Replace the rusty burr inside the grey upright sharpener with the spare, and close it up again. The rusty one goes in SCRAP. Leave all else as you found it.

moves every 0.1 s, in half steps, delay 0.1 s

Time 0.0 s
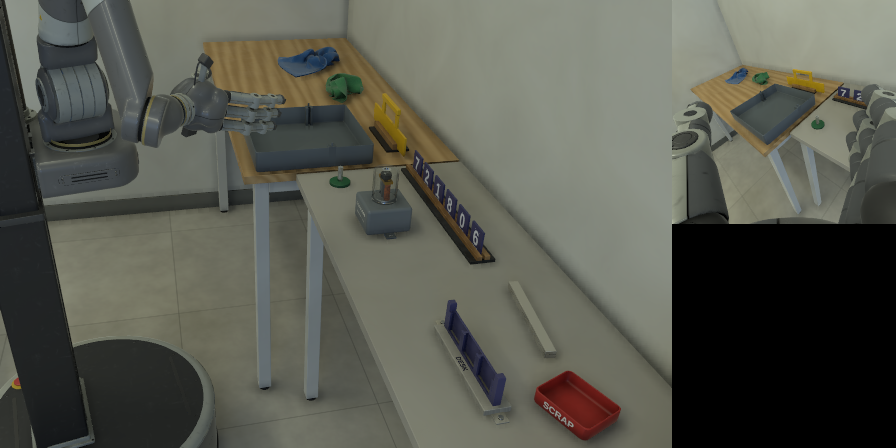C531 R454625586545513588584527453152t500408676i530590678m500590678r470590678e387531560

hold
Ri500503499r500503499
Ri500513494r500513494
Ri500520490r500520490
Ri500528482r500528482
Ri500522485r500522485
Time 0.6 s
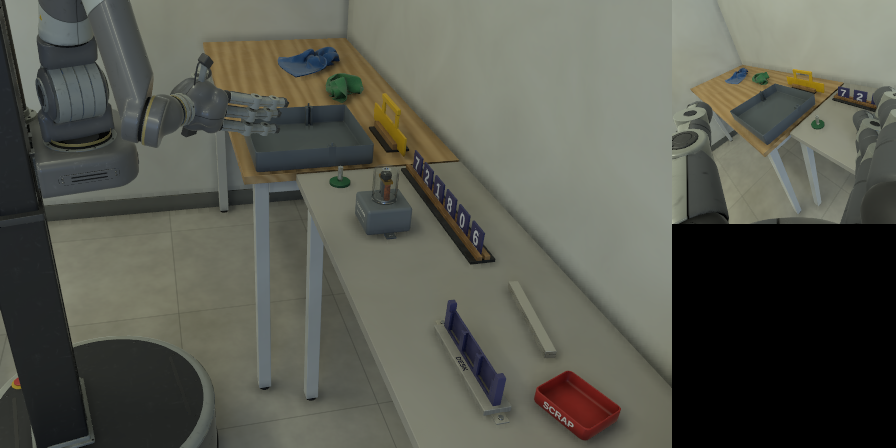C531 R454625586545513588584527453152t500408676i530605672m500590678r470605672e387531560

Ri500515489r500515489
Ri500508494r500508494
hold
Rt500501500m500499500
R511506502t500509500m500491500
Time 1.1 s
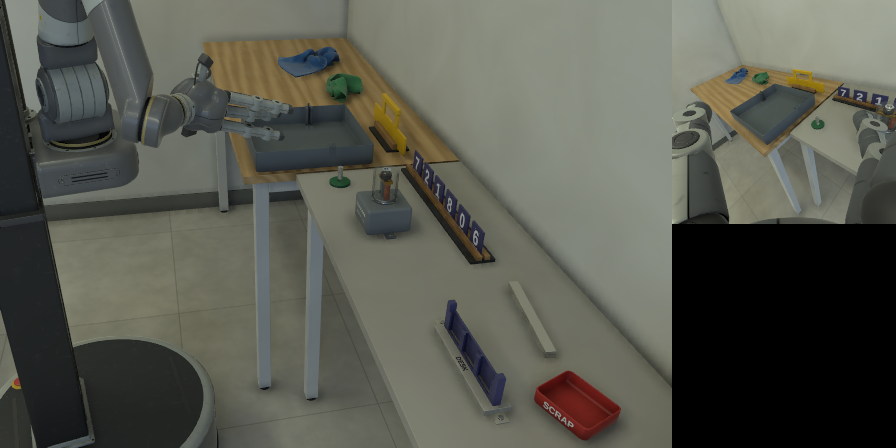C531 R454625586545513588584527453152t500407676i530624657m500590678r470624657e386531560

R527516505499502502500t500512500m500488500
R550528510496506502500t500511500m500489500
R570538512493508503500t500509499m500490499
R584546516491512506500t500508499m500489499
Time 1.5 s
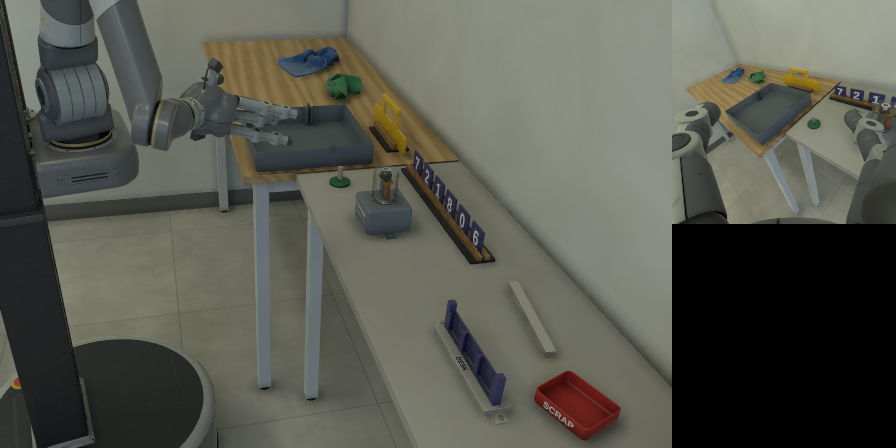C531 R460629587546514587583527451137t500418676i530625657m500578679r470625657e391533558

R594552518489518507500t500507500m500489500
R596554519484524507500t500507500m500488500
R596554519479528508500t500507500m500488500
R596552519475532510500t500508500m500488500
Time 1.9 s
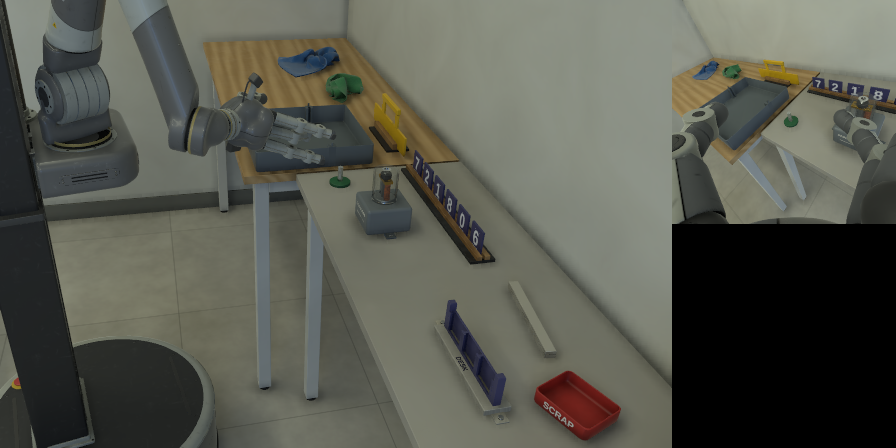C531 R480640591555523580576526441116t500426676i530625657m500566678r470625657e401536556

R593552520475536510500t500508500m500489500
R585546519475536510500t500508500m500495500
R572540516475534510500t500509500m500496500
R566534515476532509500t500509500m500498500
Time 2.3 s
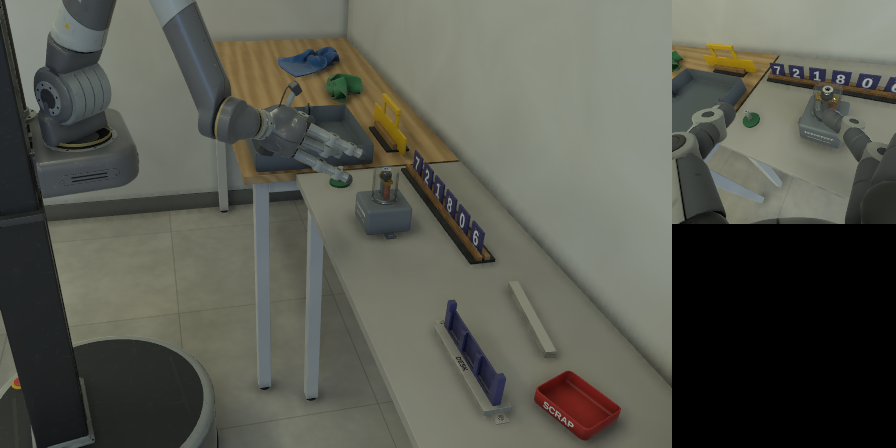C531 R501652595569540560558519421095t500435676i530625657m500553678r470625657e408537563

R559532515479530508500t500510500
R553528514480528506500t500502500i500499501m500492500r500499501
R547524512480526506500t500499500i500499500m500499500r500499500
R539520510482522506500t500502500i500499500r500499500
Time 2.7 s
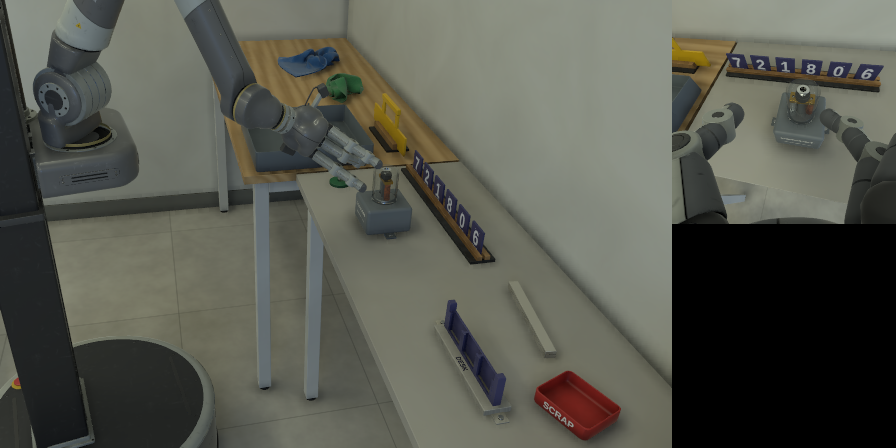C531 R514660598577551538539509408083t500444676i530625657m500550678r470625657e412538572

R531516507487518506500i500501499r500501499
R518508504491512504500e507504519
Rt500503500i500501500m500494500r500501500e501500506
Rt500517498i500494505m500474495r500494505
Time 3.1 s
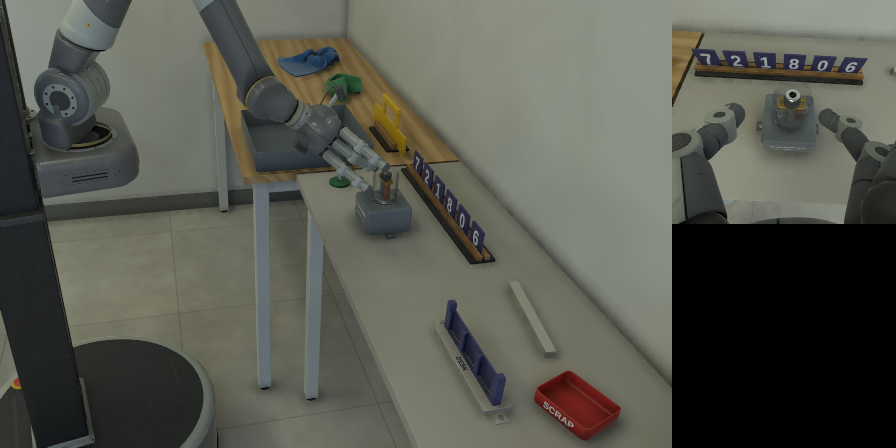C531 R521663599579557522527501404082t500445676i530625656m500550678r470625656e416539578

Rt500502500i500499501m500501500r500499501
R500500500i500501499r500501499
Rt500494500i500505496r500505496
Ri500504496r500504496
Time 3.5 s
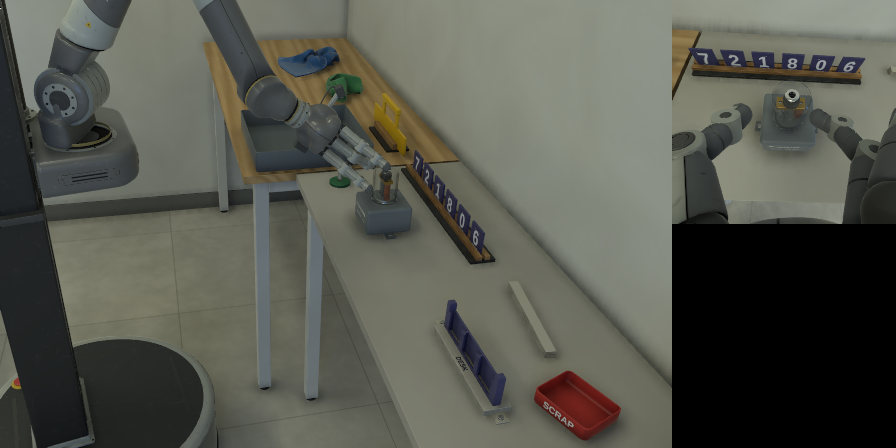C531 R521663599579558521526500404069t500451676i530621660m500543678r470621660e416539579

Ri500502498r500502498
R508512498
R520528498
R532542498
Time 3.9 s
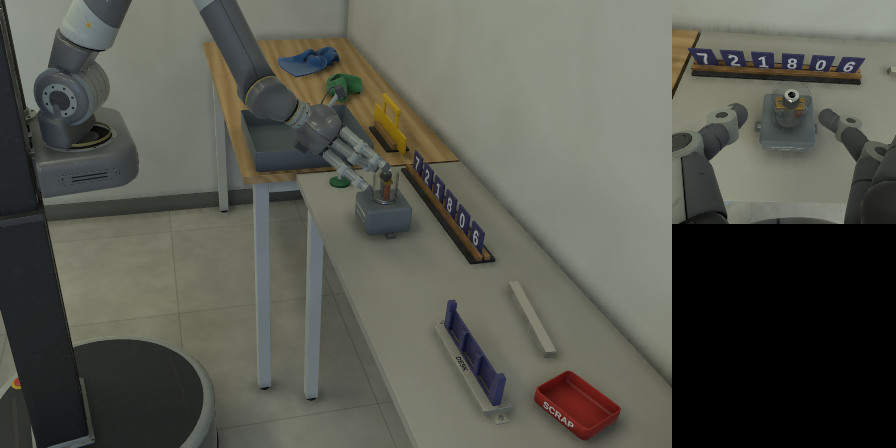C531 R522664599579557521526500404079t500447676i530625657m500550678r470625657e417540579

R539548498
R538544500
R532534501
R528524503
